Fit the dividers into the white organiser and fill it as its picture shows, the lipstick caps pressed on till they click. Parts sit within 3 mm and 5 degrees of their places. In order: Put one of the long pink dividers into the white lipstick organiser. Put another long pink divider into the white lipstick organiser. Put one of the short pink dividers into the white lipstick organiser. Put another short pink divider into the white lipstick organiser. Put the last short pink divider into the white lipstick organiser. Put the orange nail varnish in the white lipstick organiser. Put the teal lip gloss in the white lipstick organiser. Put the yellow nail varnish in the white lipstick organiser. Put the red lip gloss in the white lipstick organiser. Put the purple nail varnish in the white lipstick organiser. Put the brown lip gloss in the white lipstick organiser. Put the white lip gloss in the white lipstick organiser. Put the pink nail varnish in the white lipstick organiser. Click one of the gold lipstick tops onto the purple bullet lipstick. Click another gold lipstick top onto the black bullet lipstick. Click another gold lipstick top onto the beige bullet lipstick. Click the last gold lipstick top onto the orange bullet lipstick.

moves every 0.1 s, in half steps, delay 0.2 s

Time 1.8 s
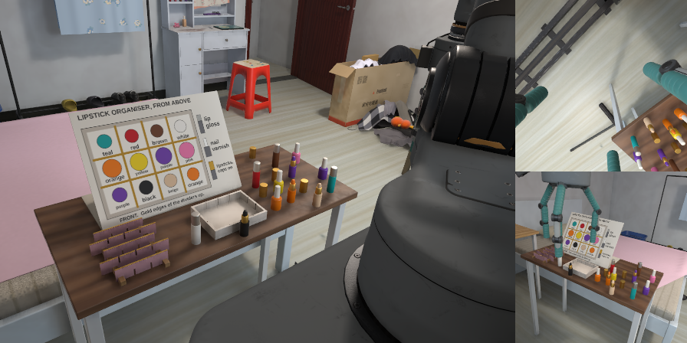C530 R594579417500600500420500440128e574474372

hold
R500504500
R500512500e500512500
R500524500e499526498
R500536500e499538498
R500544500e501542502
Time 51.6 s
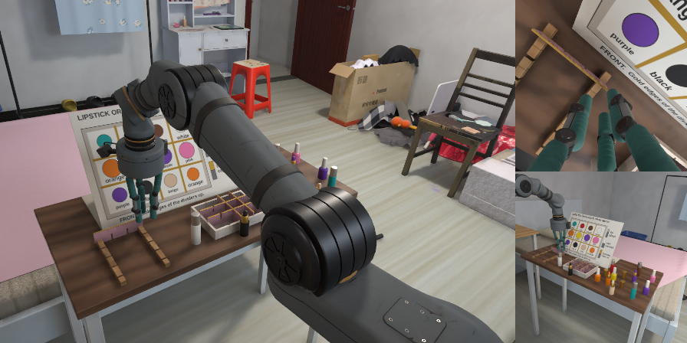C530 R439645438494599510445488583024e479553387

R495500497500496500500
R500500500
hold
hold
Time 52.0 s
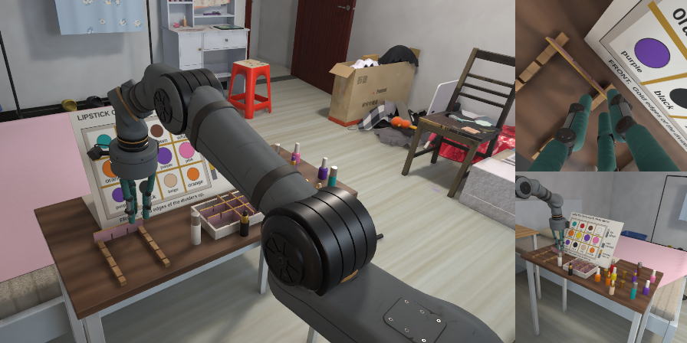C530 R436645437493599510440488579024e478554387

R499512503
R499524504
R497526505
R499520503501500502476
R498512501
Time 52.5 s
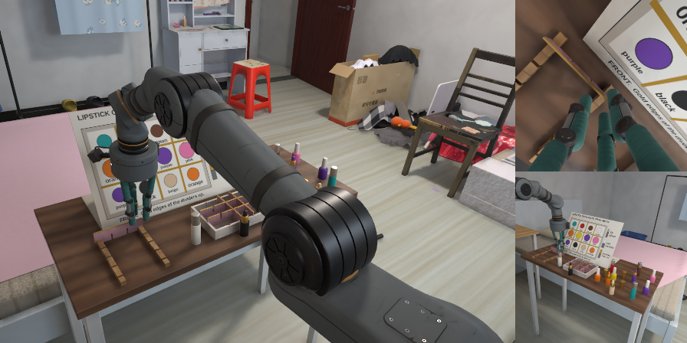C530 R436648438493599510440488579024e478557388

R498506501
hold
hold
hold
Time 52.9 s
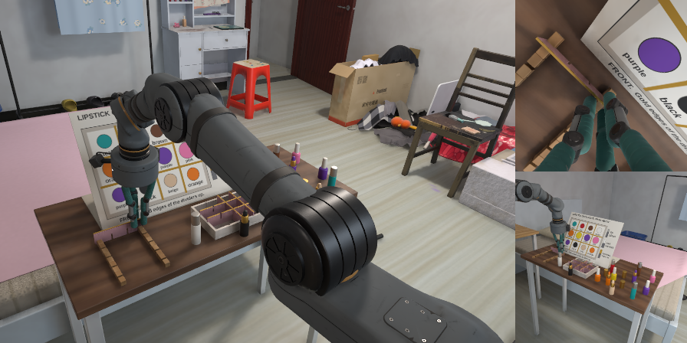C530 R436650438492599510440487579009e478558388

R500486500
R504472499500502500500
R508464499498514501500
R517466501498526501500
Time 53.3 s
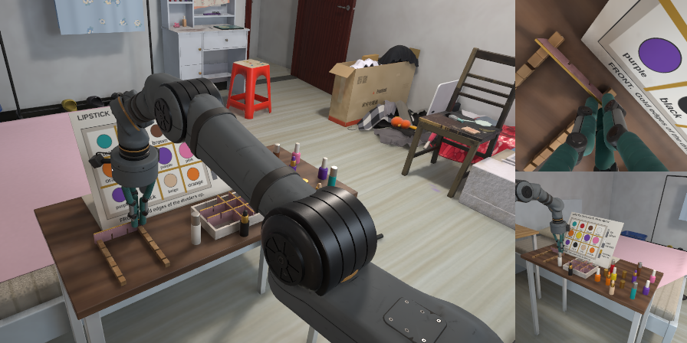C530 R436649438492599510440487579007e478556387

R528472501497532499500
R539478502496534499500
R546484504496536499500
R547488503496536499500
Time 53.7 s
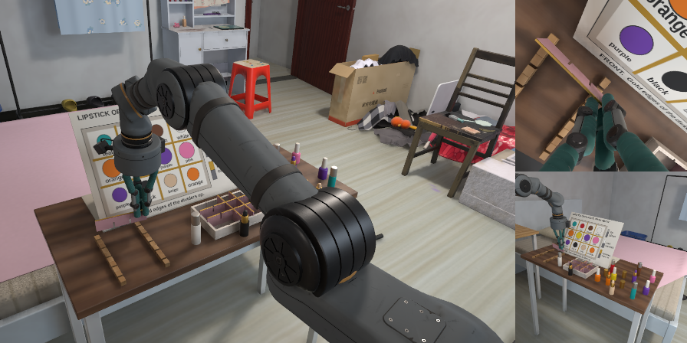C530 R441642438494599510457488589007e481549387

R547492501495536497500
R547492501495536497500
R547492503496536499500
R548492505496536499500
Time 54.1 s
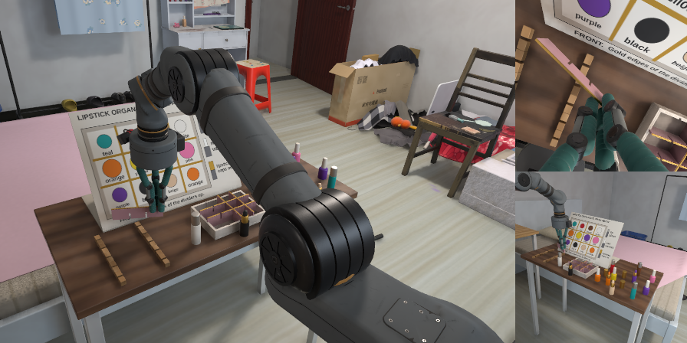C530 R452639439497600508486492599007e485545387

R548492505497536499500
R547492503497536497500
R546490504496536499500e527486510
R546492506496536499500e527488512
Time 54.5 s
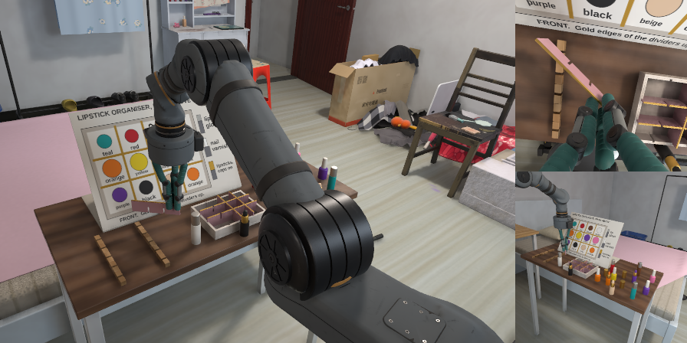C530 R461638440499600507510494599007e490541388

R548492505496536499500
R547492503496536499500
R547492503496536499500
R547492503496536499500
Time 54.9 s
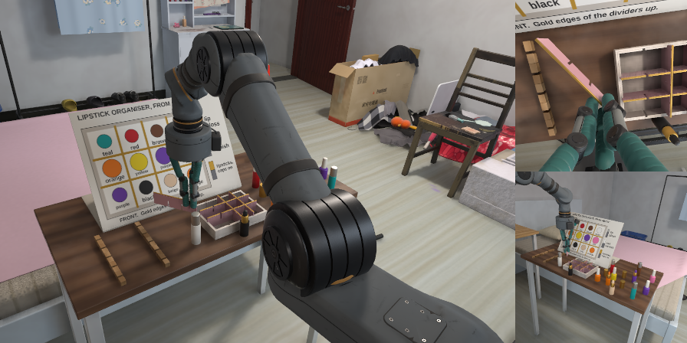C530 R471635441500600504537496593007e496538390

R548492505496536499500
R548494505496536499500
R546502504495536497500
R544510504497534497500
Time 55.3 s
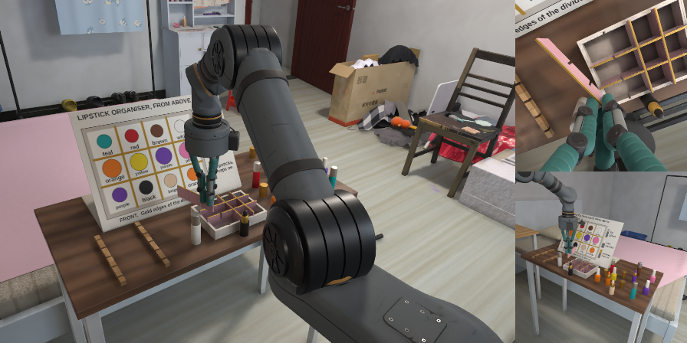C530 R482634442501600500561499579007e502537392

R531520504497530499500
R515526501498522501500
R504518501500510500500
hold
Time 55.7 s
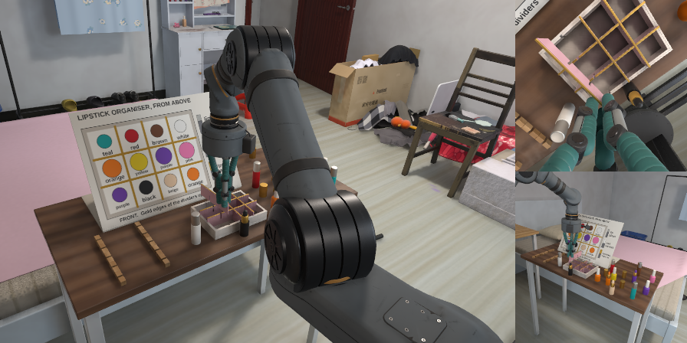C530 R490637442502600497578501562007e505539394

hold
hold
hold
R500506500
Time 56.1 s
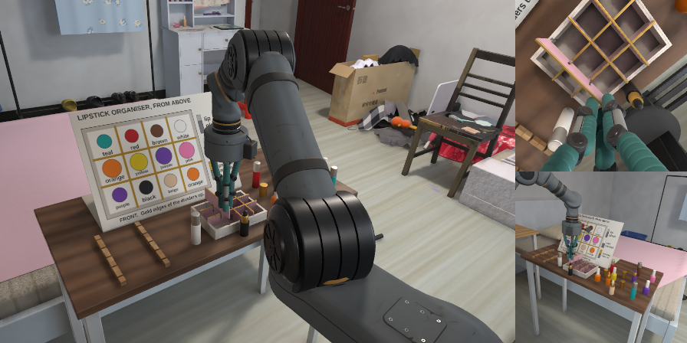C530 R490638442502600497580500560007e505539394

R502510499503500501500
R502510499
R499508498
R497510499
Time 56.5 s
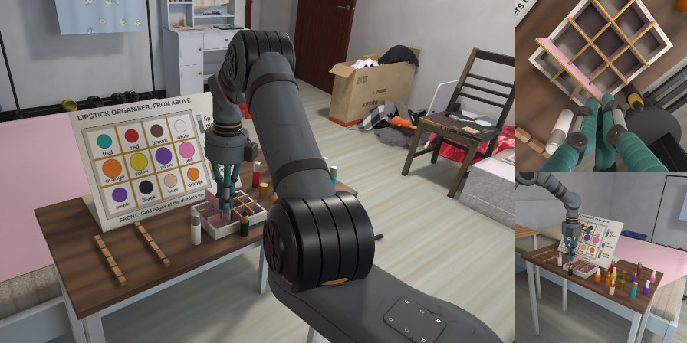C530 R490640442501600498580500560007e505539394

R500512500
R501508502
R501506502
R499504503
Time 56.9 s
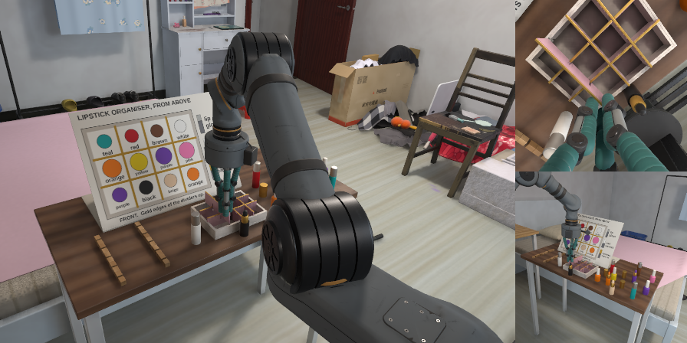C530 R490642442501600498580500560007e505540394

R498504501
R500506500
R502510499503500501500
R502512499503500501500
